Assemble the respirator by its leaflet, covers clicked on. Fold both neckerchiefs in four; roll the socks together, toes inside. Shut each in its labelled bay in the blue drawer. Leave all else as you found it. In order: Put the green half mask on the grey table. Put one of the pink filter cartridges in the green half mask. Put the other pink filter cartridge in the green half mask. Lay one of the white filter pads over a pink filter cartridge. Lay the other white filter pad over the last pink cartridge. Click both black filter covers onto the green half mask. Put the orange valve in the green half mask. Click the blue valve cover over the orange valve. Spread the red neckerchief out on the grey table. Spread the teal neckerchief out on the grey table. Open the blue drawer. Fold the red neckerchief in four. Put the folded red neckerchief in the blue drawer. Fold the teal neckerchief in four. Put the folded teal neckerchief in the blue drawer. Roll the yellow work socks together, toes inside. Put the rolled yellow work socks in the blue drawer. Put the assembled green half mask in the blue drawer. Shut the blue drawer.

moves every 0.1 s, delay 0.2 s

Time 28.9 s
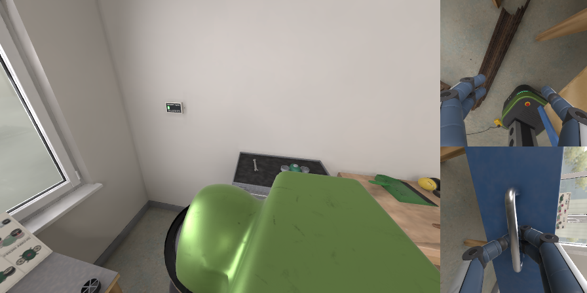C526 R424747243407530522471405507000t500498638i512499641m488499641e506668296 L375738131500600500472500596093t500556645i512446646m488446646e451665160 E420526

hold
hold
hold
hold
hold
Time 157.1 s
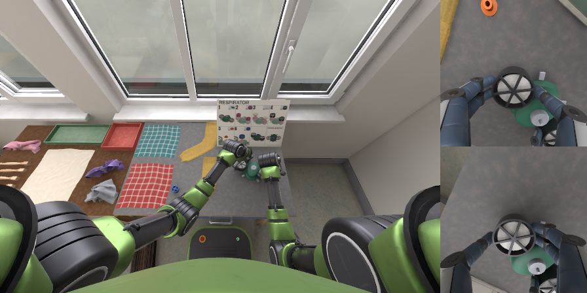C557 R566706339500600500425500434058t500462645i512536646m488538646e555657241 L531706351500600500590500544059t500539645i512462646m488463646e465650273 E500557

Rt500522495i500484497m500484497 Lt500478495i500516497m500516497
Rt500526493i500480496m500480496 Lt500474493i500520496m500519496
hold
Rt500525494 Lt500475494m500520496
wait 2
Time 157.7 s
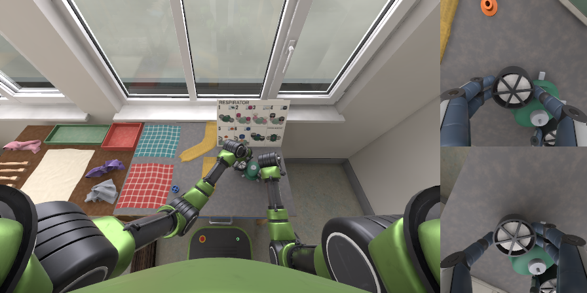C557 R566706339500600500425500434057t500463645i512536646m488538646e555657241 L531706351500600500590500544058t500537645i512462646m488463646e465650273 E500557

R500500500 L499500500
hold
hold
R499501499 L499501499
hold
R499502499 L499502499
hold
hold
R499503499 L499503499
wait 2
R499504499 L499504499
hold
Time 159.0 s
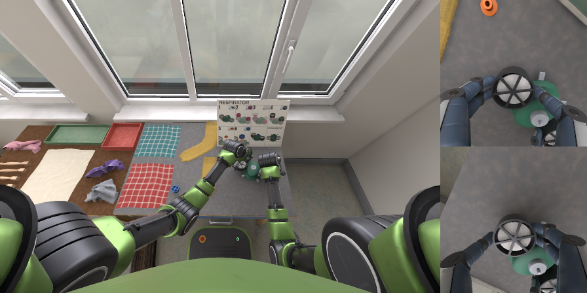C557 R563706341500600500425500434057t500463645i512536646m488538646e553656244 L528706353500600500590500544057t500537645i512462646m488463646e463649275 E500557

R499505499 L499505499
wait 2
R500506499 L499506499
hold
L499507499
R499507499
hold
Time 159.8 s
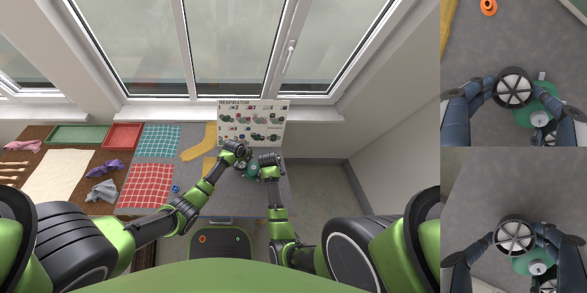C557 R563706342500600500425500434057t500463645i512536646m488538646e553656244 L529706353500600501590500544057t500537645i512462646m488463646e463649276 E500557

L499507499
R500507499
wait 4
Rt500529492i500476494m500476495 Lt500471492i500524495m500524495
Rt500530491i500475494m500475495 L499508499t500470492i500525495m500525495
R500508499
hold
L499509499
R499509499
Lt500469491
R500510499 L499510499
hold
R500510499
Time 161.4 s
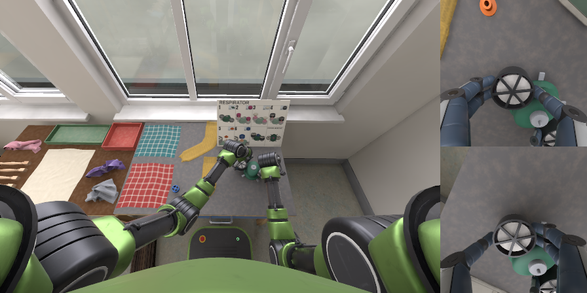C557 R563706342500600501425501434056t500463644i512536646m488538646e553656245 L529706354500600501590500544057t500536644i512462646m488463646e463649276 E500557

R499510499 L499511499
hold
R499511499
L498511499
hold
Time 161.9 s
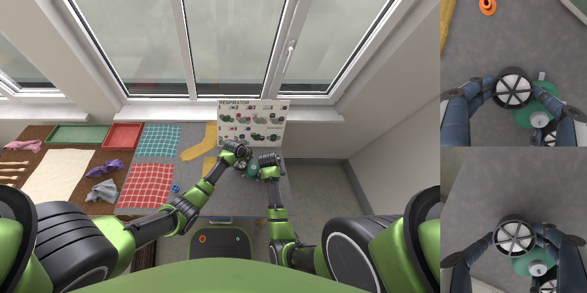C557 R563706342500600501425501434057t500463644i512536646m488537646e553656245 L529706354500600501590500544057t500536644i512462646m488462646e463649276 E500557

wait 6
Rt500526494i500480497m500480497 Lt500475494i500521497m500521497
R500509500t500522496i500483498m500483498 L499509499t500479496i500518498m500518498
R500507500t500519497i500485498m500485498 L499508499t500482497i500516498m500515498
R499506499t500517498i500487499m500486499 L499506499t500484497i500514498m500514498
R499504499t500516498i500488499m500488499 L498504499t500485498i500513499m500513499
R499502499t500515498i500489499 L498502499t500486498i500512499m500512499
R500500499t500514498m500489499 L498501499t500487498m500511499
R499499499t500513498i500489499 L499499499i500511499
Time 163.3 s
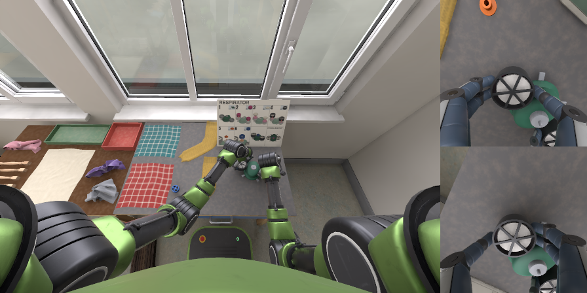C557 R563706342500600500425500434058t500463645i512536646m488538646e553656244 L529706354500600500590500544058t500537645i512462646m488462646e463649276 E500557

R499498499i500490499m500489499 L499498499m500510499
R499497499m500490499 L499497499t500488498i500510499
R499496499t500512499 L499496499
R500496499 L499496499t500488499
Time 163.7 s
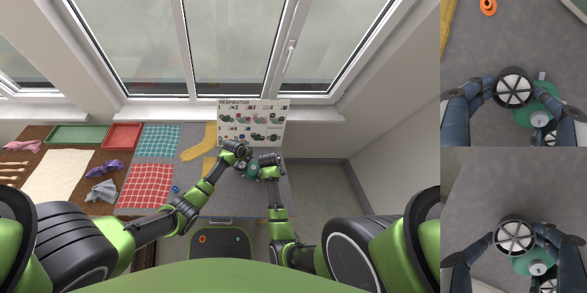C557 R566706339500600500425500434058t500463645i512537646m488538646e555657242 L531707351499600500590501544059t500537645i512462646m488462646e465650273 E500557

R500497499 L499497499
hold
Lm500509499
hold
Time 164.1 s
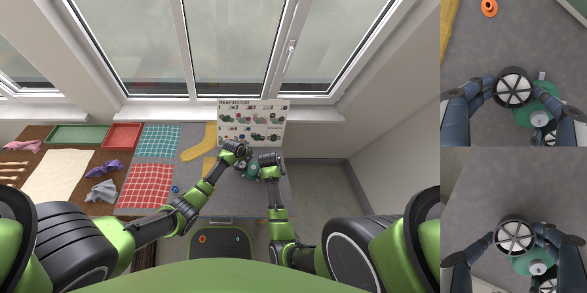C557 R563705341500600500425500434058t500462645i512537646m488538646e552656243 L528705352500600500590500544059t500538645i512462646m488462646e462650274 E500557

hold
R499500499 L499500499
R499501499 L499501499
R499502499 L499502499
R500502499 L499502499
R500502499 L500502499
hold
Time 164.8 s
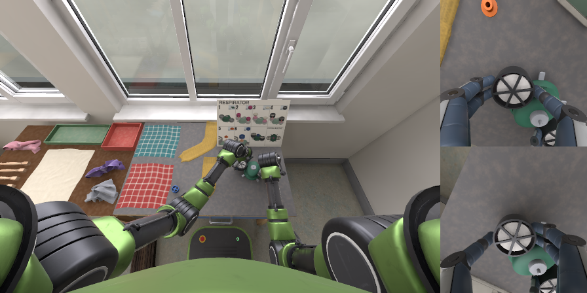C557 R566706339500600500425500434058t500462645i512537646m488538646e555657241 L531706351500600500590500544059t500538645i512462646m488462646e465650273 E500557

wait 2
Rt500506500i500495500m500495500 Lt500494499i500505500m500505500
Rt500501500i500500501m500500501 Lt500500501i500501500m500500501
Rt500499500i500501500m500501500 Lt500502500i500499500m500499500
Rt500497500i500503500m500503500 Lt500503500i500497500m500497500
Rt500496500i500504500m500504500 L499500499t500503500i500496500m500496500
Rt500492500i500508500m500508500 Lt500508500i500492500m500492500
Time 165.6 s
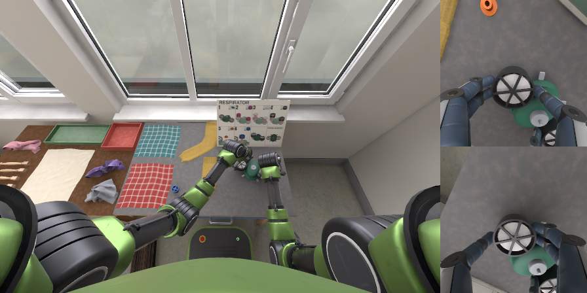C557 R563706341500600500425500434062t500460645i512539647m488540647e553656243 L529706353500600500590500544063t500540645i512460646m488460647e462650274 E500557

Rt500492500i500508500m500506500 Lt500508500
Li500496500
hold
hold
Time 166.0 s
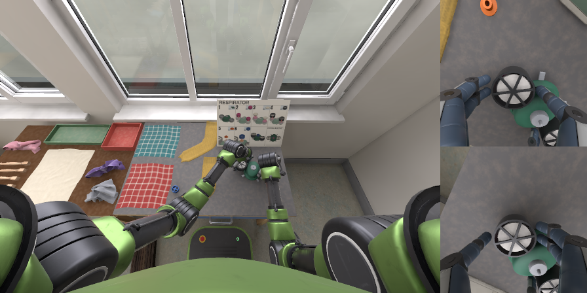C557 R566707339500600500425500434078t500452645i512547647m488547647e555657241 L531707351500600500590500544078t500548645i512453647m488453647e465650273 E500557

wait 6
R499496499 L500489499
R499493499 L499479499
R499488499 L497467498
R499486499 L491462496500499500500
R499484499 L477468492
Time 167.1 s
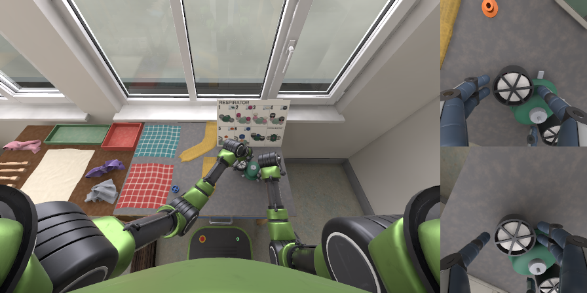C557 R566705339500600500425500434079t500452645i512547647m488547647e555657241 L531703351500600500590500544079t500549645i512453647m488453647e465650273 E500557

R499483499 L463480487500498500500
R499482500 L453492483499498500500
R498483500500499500500 L450497481499498500500
R496483501500498500500 L449499481500498500500
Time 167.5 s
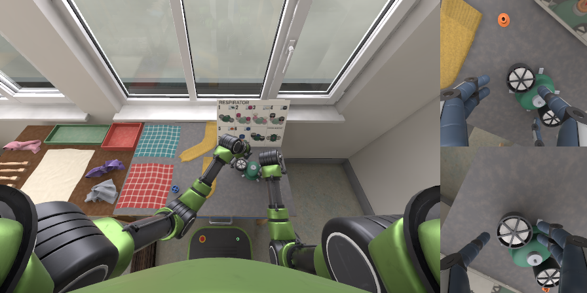C557 R566700339500600500425500434079t500452645i512547647m488547647e555657242 L523693348500600500589500545079t500549645i512453647m488453647e459653267 E500557

R494485502500497500500 L449500480500497501500
R492488503500496500500 L449500480
R490491503500495500500 L449500480499498501500
R489494503500494500500 L449500481500498500500
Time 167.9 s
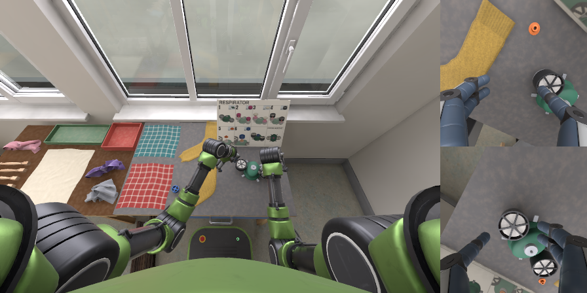C557 R562694341500600500426500432079t500452645i512547647m488547647e553656245 L503692344500600500588500548079t500549645i512453647m488453647e448655258 E500557

R488496503500494500500 L448500481500497500500
R489497503500494500500 L449500481
R489498503500494500500 L449500481500498501500
R489498504500494500500 L449500480500498501500
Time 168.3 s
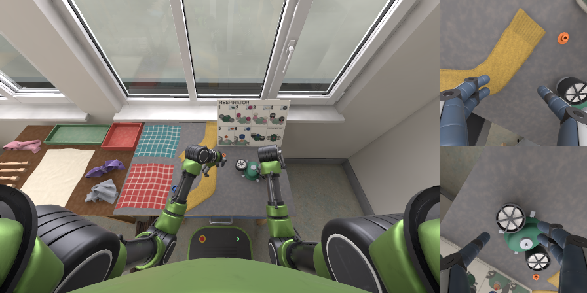C557 R558692343500600500432500427079t500452645i512547647m488547647e552656246 L483692337501600500586499551079t500549645i512453647m488453647e443656247 E500557

R489498504501494500500 L449500480500497501500
R489497504501494500500 L449500480
R489497503500494500500 L450500481499497500500
R489497503500494501500 L450500481
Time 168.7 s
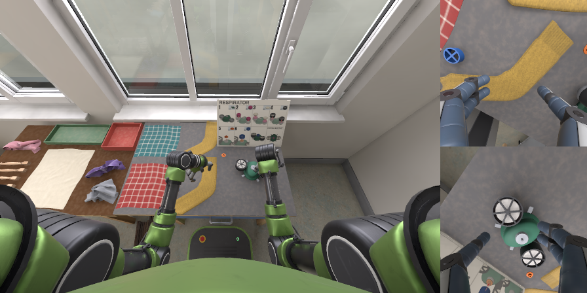C557 R555692344500600500436500423079t500452645i512547647m488547647e552656247 L468692331500600500585499553079t500549645i512453647m488453647e441656237 E500557

R489498503500494501500 L449500481499498501500
R489498504500494500500 L450504481500498501500
R489498504500495500500 L453509481500498501500
R490498503500495500500 L461518484
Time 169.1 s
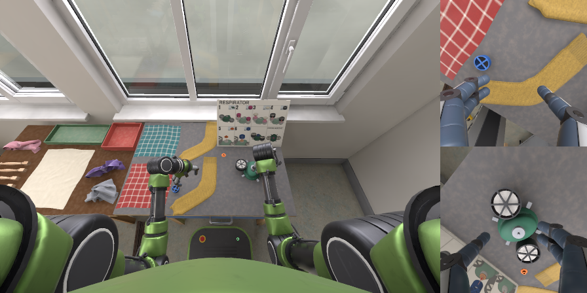C557 R551691346500600500442500418079t500452645i512547647m488547647e552656249 L451692325501600500583499555079t500549645i512453647m488453647e444655231 E500557

R491498502500495500500 L471525487
R493498502500496500500 L481527491
R495498501500497500500 L487522494
R497499501 L493514496
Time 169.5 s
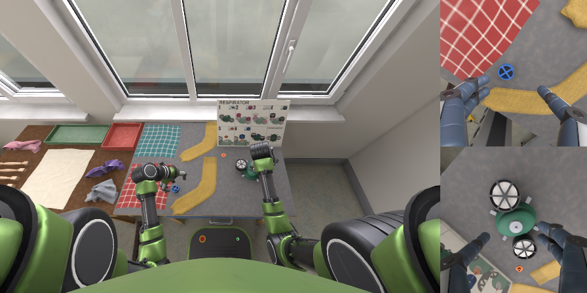C557 R548690347500600500447500415079t500452645i512547647m488547647e552656250 L438699320501600500583500556079t500549645i512453647m488453647e448654228 E500557

hold
hold
hold
hold
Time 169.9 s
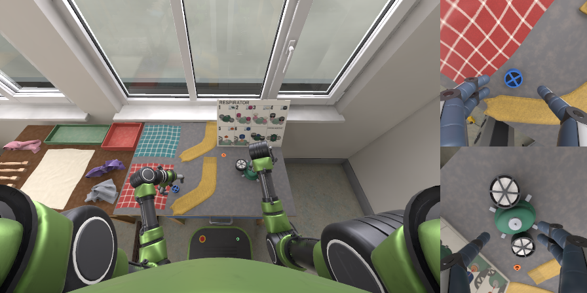C557 R546690348500600500449500414079t500452645i512547647m488547647e552656250 L436704319500600500583500556079t500549645i512453647m488453647e449654228 E500557

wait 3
L501500500
hold
hold
L500499499
hold
hold
Rt500498500i500502500m500502500
Rt500492501i500508501m500508501
Rt500483501i500517501m500518501
Rt500481501i500521500m500521500
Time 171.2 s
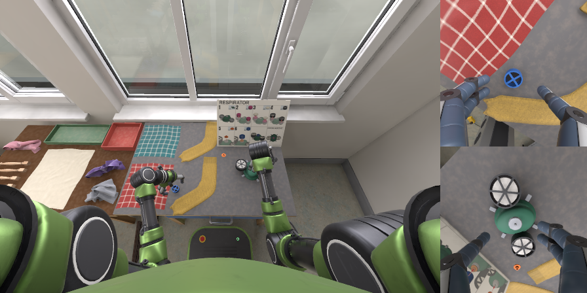C557 R546690348500600500449500414081t500451646i512548647m488548647e552656250 L436704319500600500583500556079t500549645i512453647m488453647e449654228 E500557

Rt500482499i500518499m500518499
Rt500489499
Ri500505499m500505499
hold
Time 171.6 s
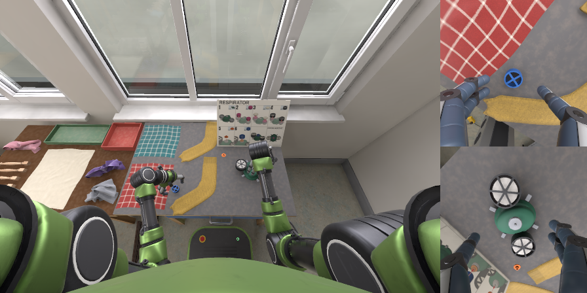C557 R546690348500600500449500414126t500428646i512571647m488571647e552656250 L436704319500600500583500556079t500549645i512453647m488453647e449654228 E500557

hold
R494500502t500508500i500492500m500492500
R488500506t500512500i500488500m500488500
R481500511t500511500i500489500m500489500
R477500514t500510499i500490499m500490499
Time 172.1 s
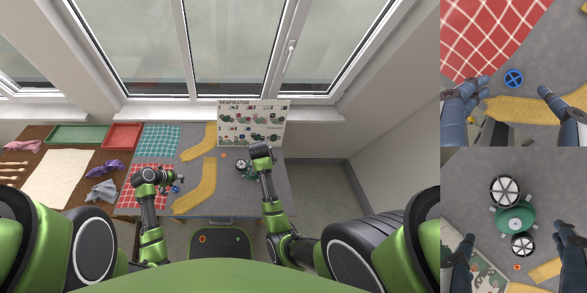C557 R545690348500600500449500414122t500430646i512569647m488569647e552656251 L436704319500600500583500556079t500549645i512453647m488453647e449654228 E500557

R473501515t500510499i500489499m500490499
R471500517t500511500i500489500m500489500
R470500517t500512500i500488500m500488500
R470500518t500512500i500487500m500488500
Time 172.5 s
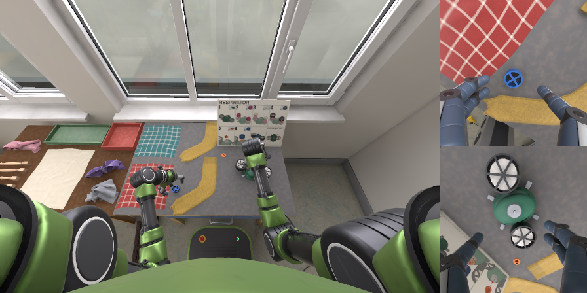C557 R537691353500600500449500414094t500444645i512555646m488555646e549655258 L436704319500600500583500556079t500549645i512453647m488453647e449654228 E500557

R470501518t500511500i500488500m500488500
R469501518t500512500i500488500m500488500
R470501518t500512500i500488500m500488500
R470501518t500512500i500488500m500488500
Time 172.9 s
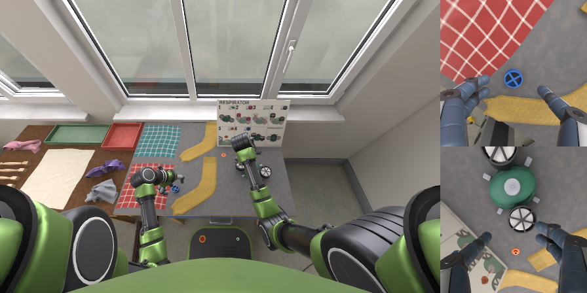C557 R527691360500600500449500414066t500457646i512540647m488541647e545654266 L436704319500600500583500556079t500549645i512453647m488453647e449654227 E500557

R470502518t500512500i500489500m500488500
R471504517501500501500t500504499i500497499m500497499
R473510516t500503500i500498500m500498500
R476517514t500503500i500498500m500498500
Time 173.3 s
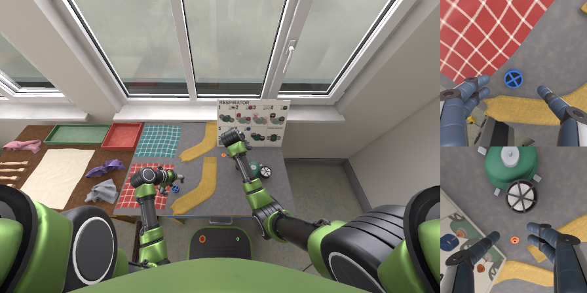C557 R517692366500600500449500414038t500472646i512527647m488527647e541651274 L436704319500600500583500556079t500549645i512453647m488453647e449654227 E500557

R479523513t500507498i500495499m500494499
R482526511t500501500i500499500m500499500
R485526510t500505499i500497500m500497500
R487523508t500498501i500501501m500501501
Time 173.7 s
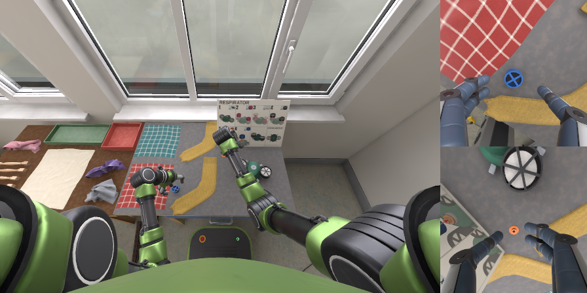C557 R508699372500600500449500414030t500477644i512524646m488524646e537649279 L436704319500600500583500556079t500549645i512453647m488453647e449654227 E500557

R490519506t500503500i500498500m500497500
R493514504t500498501i500500501m500501500
R496508502
Rm500501500
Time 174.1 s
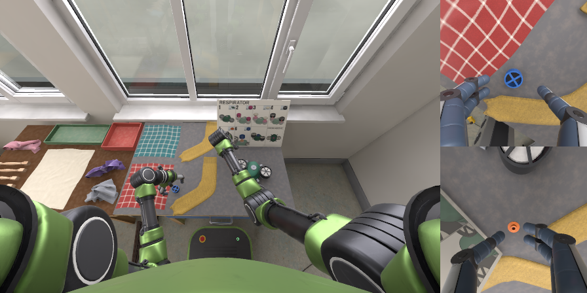C557 R504706374500600500449500414029t500477645i512524646m488523646e534647282 L436704319500600500583500556079t500549645i512453647m488453647e449654227 E500557

R500501500
Rt500499500i500500499
hold
hold
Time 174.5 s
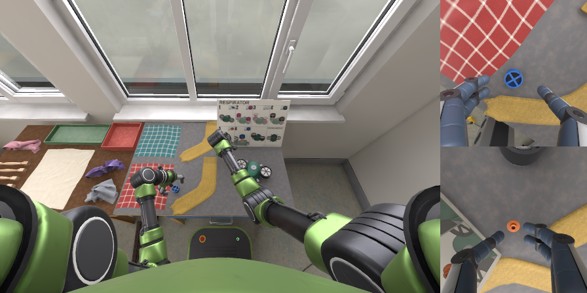C557 R504708375500600500449500414031t500476646i512524647m488524646e534647282 L436704319500600500583500556079t500549645i512453647m488453647e449654227 E500557

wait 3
R501499499
hold
hold
R501501500
R501504500
R502507500
R502509500
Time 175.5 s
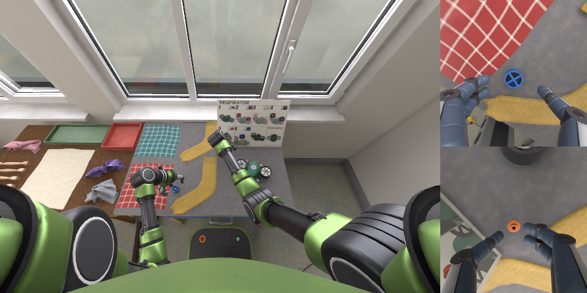C557 R504708375500600500449500414032t500475646i512524646m488524646e534647283 L436704319500600500583500556079t500549645i512453647m488453647e449654227 E500557

R502510500
R502510500
R501508500500499499500
R501506500
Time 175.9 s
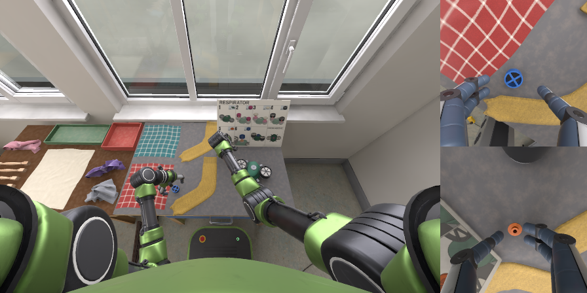C557 R504712375500600500449500414032t500475646i512524646m488524646e534646283 L436704319500600500583500556079t500549645i512453647m488453647e449654227 E500557

hold
R500501499500500500500
hold
hold
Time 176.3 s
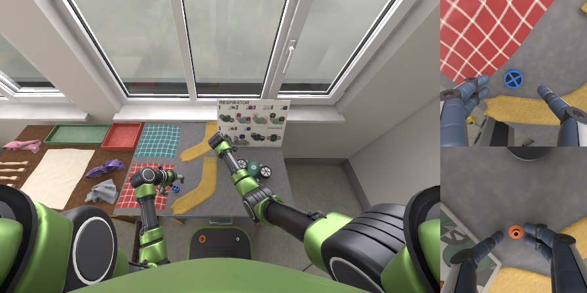C557 R504713375500600500449500414032t500475646i512524646m488524646e534646283 L436704319500600500583500556079t500549645i512453647m488453647e449654227 E500557

hold
Rt500505500i500497500m500496500
R501500499500501501500i500496500m500495500
Rt500505500i500496500
Rt500505500i500496500m500495500
R500499499t500505500i500496500m500495500
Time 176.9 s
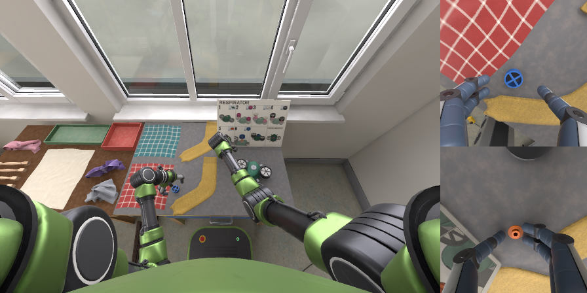C557 R504714375500600500449500414023t500480646i512520646m488520646e534646283 L436704319500600500583500556079t500549645i512453647m488453647e449654227 E500557

Rt500505500i500496500m500495500
Rt500505500i500496500m500495500
Rt500505500i500496500m500495500
Ri500496500m500495500
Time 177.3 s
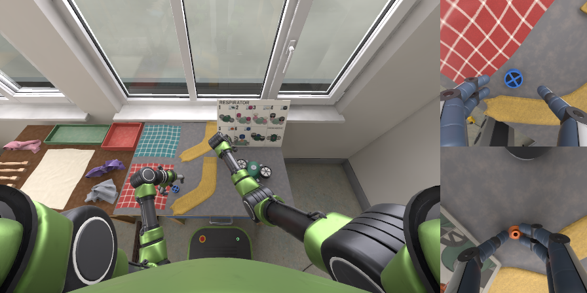C557 R504714375500600500449500414013t500485646i512516646m488515646e534646283 L436704319500600500583500556079t500549645i512453647m488453647e449654227 E500557

Rt500501500i500496500m500500499
Rt500501499i500499500m500499499
Rt500504498i500499499m500497499
Rt500505498i500499499
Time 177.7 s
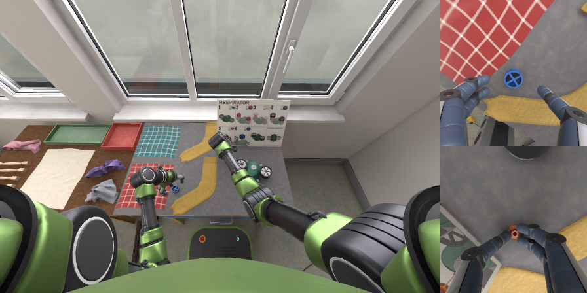C557 R504714375500600500449500414008t500488646i512513646m488513646e534646283 L436704319500600500583500556079t500549645i512453647m488453647e449654227 E500557

Rt500504499
hold
hold
hold
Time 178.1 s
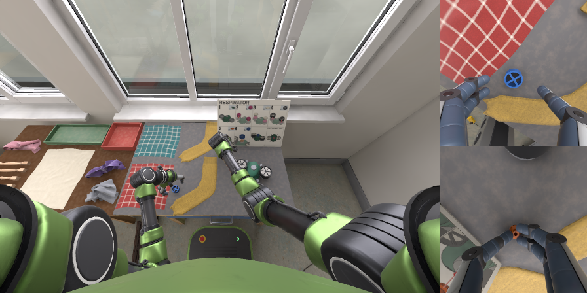C557 R504714375500600500449500414004t500491645i512513646m488512646e534646283 L436704319500600500583500556079t500549645i512453647m488453647e449654227 E500557

R501497499
R501496499
R501494499
R500492499
R500491499
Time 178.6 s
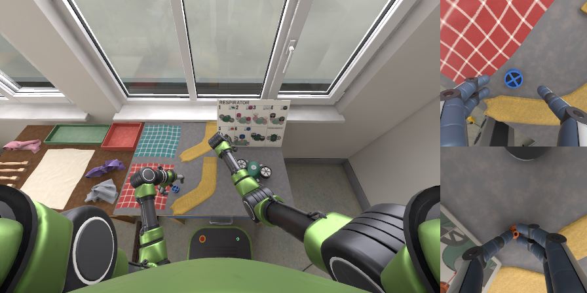C557 R504713375500600500449500414004t500491645i512513646m488512646e534646283 L436704319500600500583500556079t500549645i512453647m488453647e449654227 E500557

R500491499
R500491499
R500492500500499499500
R501493499
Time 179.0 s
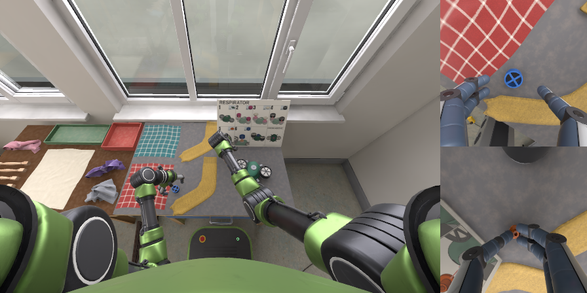C557 R504710375500600500448500414004t500491645i512513646m488512646e534646283 L436704319500600500583500556079t500549645i512453647m488453647e449654227 E500557

R501495499m500497499
Rt500502499
Ri500498500
hold
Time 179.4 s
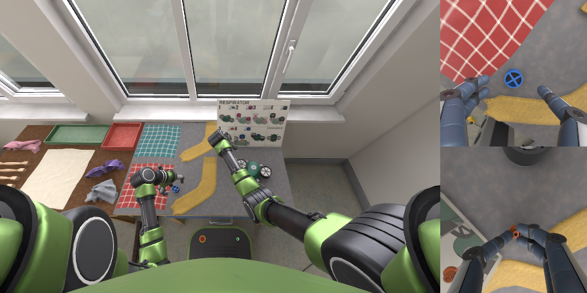C557 R504708375501600500449500414004t500491645i512513646m488511646e534646283 L436704319500600500583500556079t500549645i512453647m488453647e449654227 E500557

Rt500502499
hold
Rm500497499
R501496499
